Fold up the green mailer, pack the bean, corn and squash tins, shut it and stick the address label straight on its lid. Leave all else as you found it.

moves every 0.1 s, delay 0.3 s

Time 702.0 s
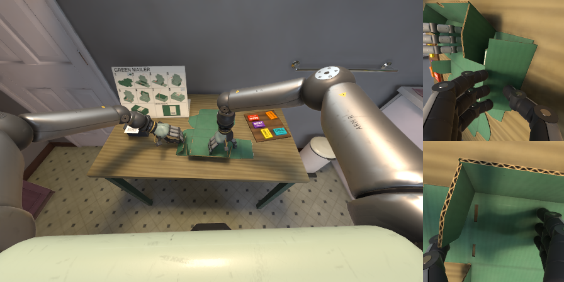C553 R516661358501600501401501487121t500431646i523569647m500569647r477569647e568549324 L455656362569572507428569493000t500515644i523497642m500502637r477510632e380561297

Rt500497499m500501500 L504500488t500503501i500479508m500484507r500476512
R505507498i500499500r500502499 L501497494t500505501m500488505r500483507
R505508498i500499500m500502499r500502499 L499491499t500507502i500493502
R505510498i500500501r500502499 L497484501t500507502
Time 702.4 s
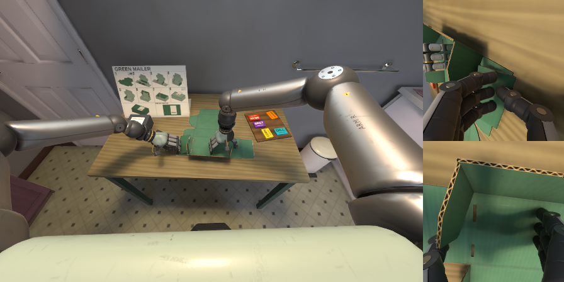C553 R516660358500600501401500487121t500429645i523568647m500568648r477568648e570549323 L456656355569572507428570493003t500512643i523492644m500491642r477496641e377559293

R504512498i500501500m500502499r500502499 L491477501
R505514498r500502499 L482472500i500498500
Rm500502499r500502499 L481475502t500501500
R505514498i500501500r500503499 L486484506
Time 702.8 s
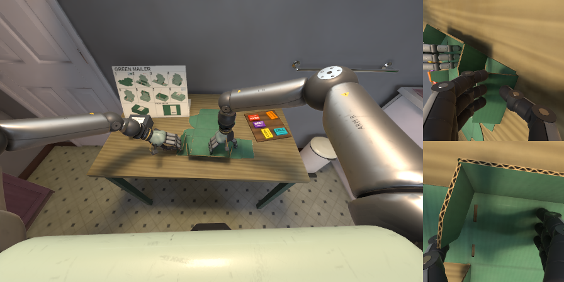C553 R517661359500600501401500487122t500429645i523569647m500569647r477569647e570549324 L454651355569572507429570493018t500518645i523483647m500483646r477482646e375558292

Ri500501500m500502500 L492493520
L496498538
Rt500497500m500502500 L500502542e526501531
Ri500502500 L504505534i500501500
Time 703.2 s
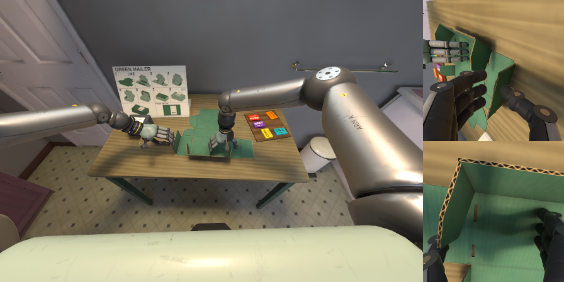C553 R517661359500600501401501487123t500429645i523569647m500570647r477570647e569550324 L446642359569572507429570493019t500520645i523481647m500483646r477482646e373553290

Rm500502499 L507510523
Rt500497499 L510517513
L509515507
Rt500496498
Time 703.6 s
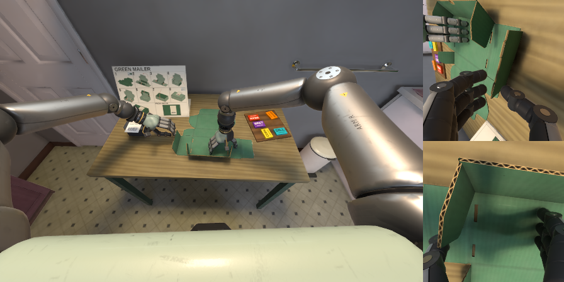C553 R516660359501600501401501487123t500430646i523570647m500570647r477570647e569549324 L446643373570572506429570493019t500520645i523482647m500483646r477482646e381553298

Ri500502499
hold
R504514498t500496499
R504512498m500502500
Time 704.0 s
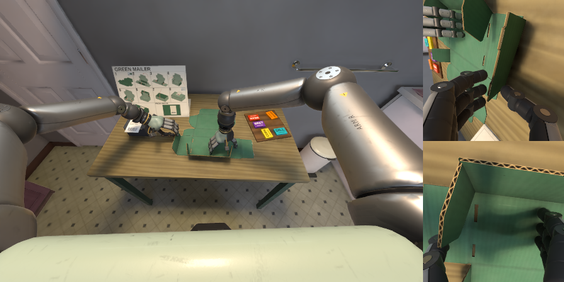C553 R517660359501600500401501487123t500430645i523570647m500570647r477571647e569549324 L449647375569572507429570493019t500520645i523482647m500483646r477482646e385557302

R504509498 L500500500
R504507498 L499500499
R504506497499499501500 L499499498
R504505495500496501500 L499499497
R504505493500494501500 L499499496
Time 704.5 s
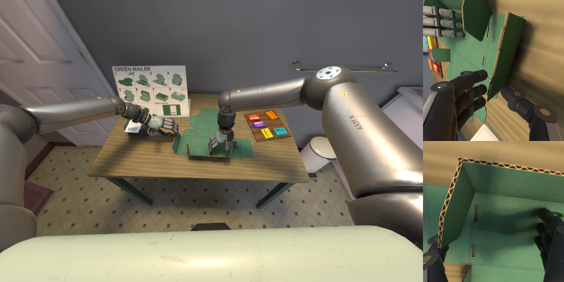C553 R517660359501600501401501487124t500429645i523571646m500571647r477571646e569549324 L448647375569572507429570493019t500520645i523482647m500483646r477482646e385557301

R504505489499493501500 L499499496
R505505487499492500500r500501500 L498499497
R505505487499492500500 L498499497
R504505488499492500500m500500499 L499499497500499500500
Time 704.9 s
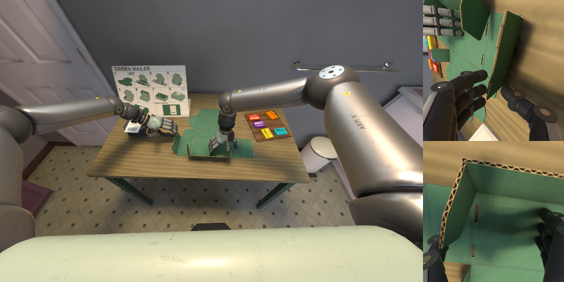C553 R517660357500600501402501481126t500427645i523572646m500572647r477571646e571548323 L448647374569572507429570493019t500520645i523482647m500483646r477482646e383556299

R503505490499493500500t500499500i500500501 L499500497
Ri500499501r500500499
Rr500499500
Rm500499500 L501499499
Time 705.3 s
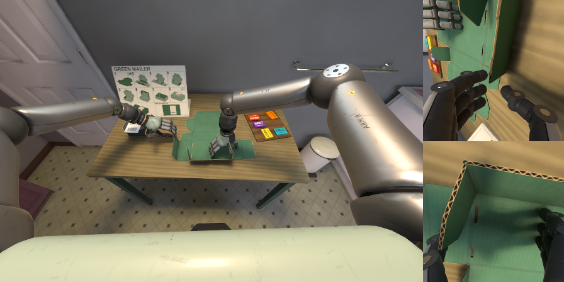C553 R518661353500600501404500472126t500427645i523572646m500571646r477571646e572548323 L446647373569572507429570492019t500520645i523482647m500483646r477482646e382556298

hold
Rt500501500i500499500m500499501
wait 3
Rt500502501i500498501 L501499498
Rr500500501
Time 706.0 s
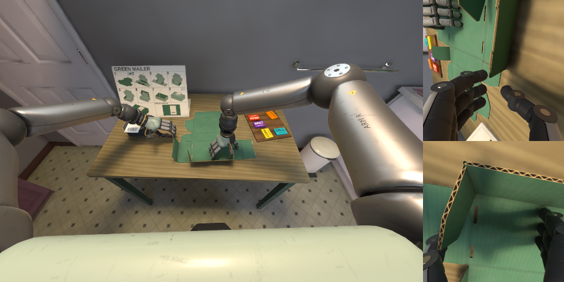C553 R518661353500600501404500470126t500426644i523571646m500571646r477571646e572548323 L446647372569572507429570492019t500520645i523482647m500483646r477482646e382556298

hold
Rt500503502
Rt500503501
Ri500498500m500499501r500499500 L502500501
R502506496t500503501 L507500506500502500500
R502507496m500498501 L512501511500504500500
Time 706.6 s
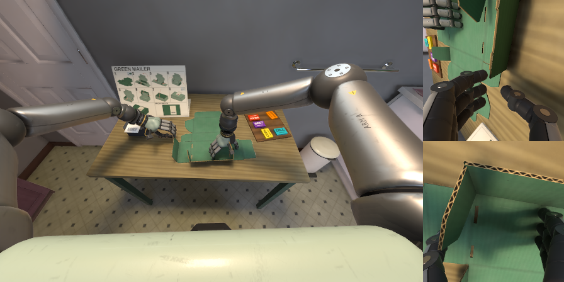C553 R518661353500600501405500470126t500427645i523571647m500571646r477571647e572548323 L446647372569572507429570492019t500520645i523482647m500483646r477482646e382556298

R502508497 L515502512500504501500
R502509497t500504501 L514507508500503501500
R501511497 L512516502
R501512497i500498501 L509523497
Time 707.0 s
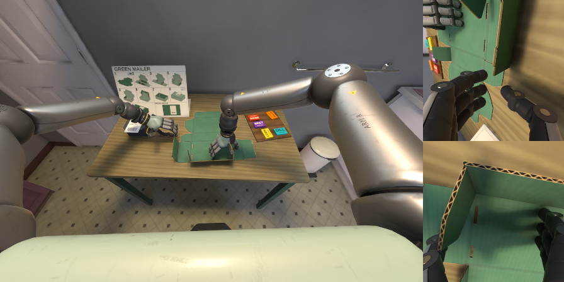C553 R518661353500600501405500470126t500427645i523570646m500571647r477571647e572548323 L449648376570572505429570495019t500520645i523482647m500483646r477482646e388557303

R501513497t500505502 L505520496
L503514497
Rm500498500 L502508499
Rt500506503 L502506499500500500500
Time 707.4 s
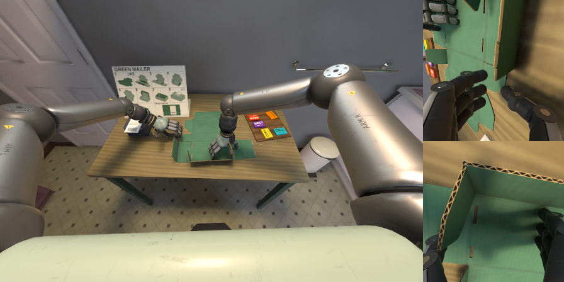C553 R517661354500600501405500470126t500426644i523570646m500571647r477571647e572548323 L453654377569572503428569496019t500520645i523482647m500483646r477482646e391561306

Lt500503501
Rt500507503i500499501 Lt500505502
Lt500506502
Lt500507502
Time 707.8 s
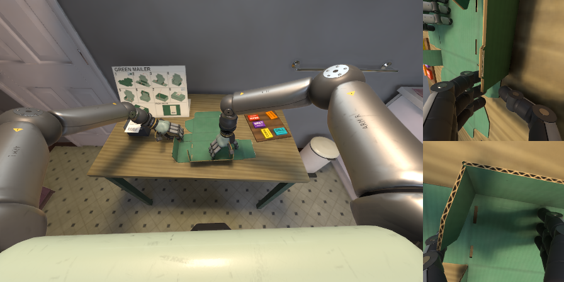C553 R517661354500600501405500470126t500426644i523570647m500570646r477570647e572548324 L454657377569572504428570497016t500516644i523482647m500483646r477482646e392564306

Rt500508503 Lt500508503
Rm500499501 L503502499t500509503
L505500499
L507500499t500509503
Rt500508502 L508501499t500509503
Rr500499500 L510502499
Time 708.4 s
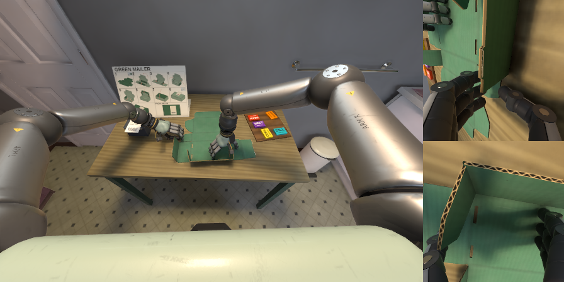C553 R517661354500600500405500470126t500426645i523570647m500570646r477571647e572548324 L454657377569572504428569497017t500517644i523482647m500483646r477482646e392564307

L511501499
L510495499
L510489499t500506502
R500513497500499500500t500509503 L510483499
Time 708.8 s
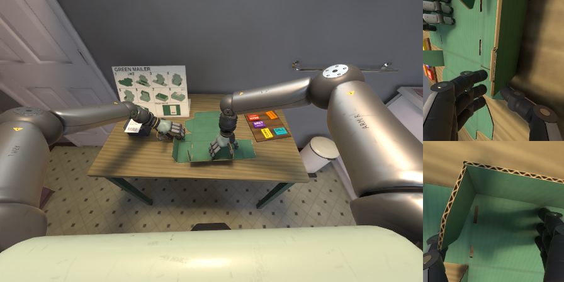C553 R518661354500600500405500470126t500427645i523571647m500571647r477571646e572548324 L456657377569572504428569496019t500519645i523482647m500483646r477482646e393563307

Ri500499500 L513477500t500498500
L519476500t500493499
Rr500499501 L526480501t500489498e506491505
Rt500510504 L533486501t500485497e510496507
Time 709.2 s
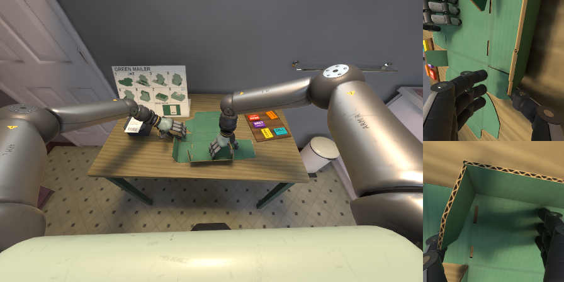C553 R518661354500600500405500470126t500426644i523571647m500571647r477571646e572548323 L459651376569573504428569496031t500531648i523482647m500483646r477482646e391559306

L539494501t500482496e514501509
L541504501t500484497
Rt500511503 L533512501
Rt500511503 L524515500
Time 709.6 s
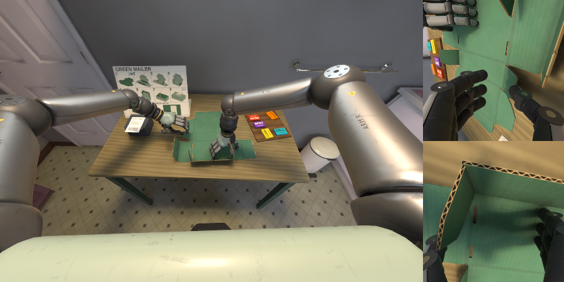C553 R518661355500600501404500471126t500426644i523570647m500570647r477570647e573548324 L465643378568574504427568496029t500529646i523482647m500483646r477482646e393555308

Rt500510503 L519517500t500504502
R501514497i500498501 L516519500t500507503
L513515500t500508503
L507508500t500508503
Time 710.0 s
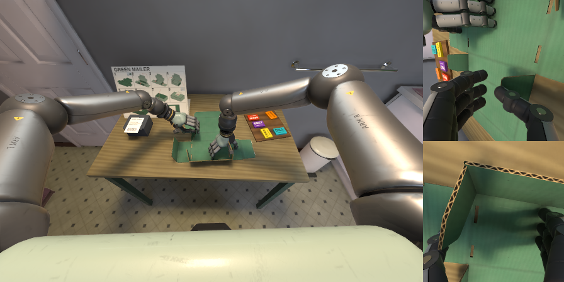C553 R517661354500600501405501470126t500428645i523571646m500571646r477571646e571548324 L479646378569572503428569497010t500510642i523482647m500483646r477482646e400560312

Rm500497501 L498500500t500507502
Ri500497501r500498501 L485489500t500506501
L476484500499500502500t500505501
L477490500496502511500
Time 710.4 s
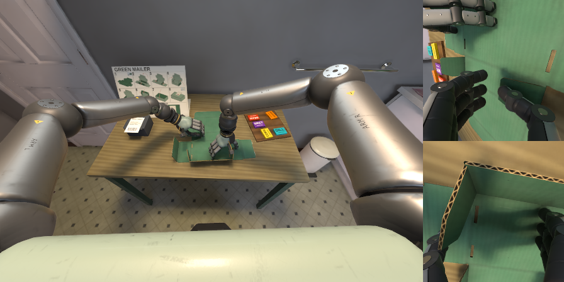C553 R517661354500600501404501470126t500427645i523571646m500571646r477571646e571548323 L483651378569572503428569496017t500517645i523482647m500483646r477482646e402562312

Rm500497501r500497500 L483500501493504519500t500500499
Rm500497501 L487504503492504523500t500498499
Rm500497501 L488507504491504525500
Rr500498501 L491508504491504525500
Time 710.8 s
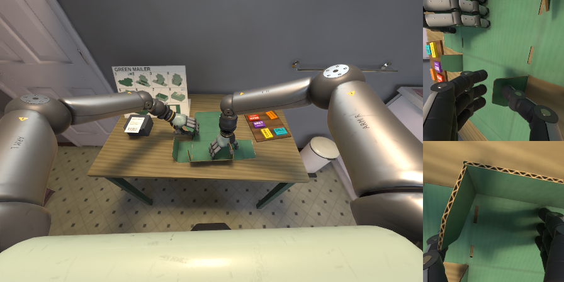C553 R518661354500600501404500470126t500427645i523571646m500571646r477571647e572548324 L475647377564576501424564496022t500522646i523482647m500483646r477482646e401557312

L496505503493504522500
L499502502496502513500
Ri500497501
Ri500497501m500496501 L499501500500500501500
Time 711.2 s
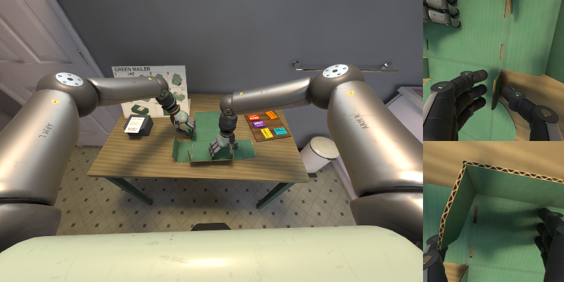C553 R517661354500600501404500470126t500427645i523571646m500571646r477570646e571548323 L469651378531594486405530495020t500521645i523482647m500483646r477482646e428549321

Rt500511504i500497502
hold
Ri500497502
Rr500498501
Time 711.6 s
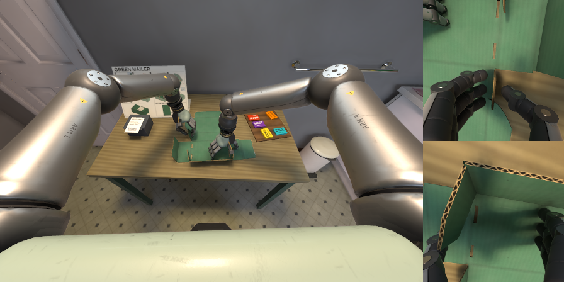C553 R517661354500600501404500470126t500427645i523571646m500571646r477570646e572548323 L468651379523596484403523495020t500520645i523482647m500483646r477482646e432549321

Rt500511503
L500501500
Rm500497502
Ri500496501
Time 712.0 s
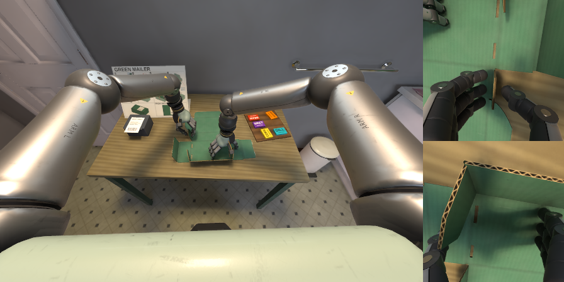C553 R517661354500600500404500470125t500427645i523571647m500570646r477571646e571548323 L468651379523596484403523495020t500520645i523482647m500483646r477482646e432549321

hold
Lt500498500i500501500m500503500r500502500
Lt500479494m500515494
Lt500477492
Lt500478491i500501500m500515493
Lt500479489m500514492
Ri500496501 Lt500479487
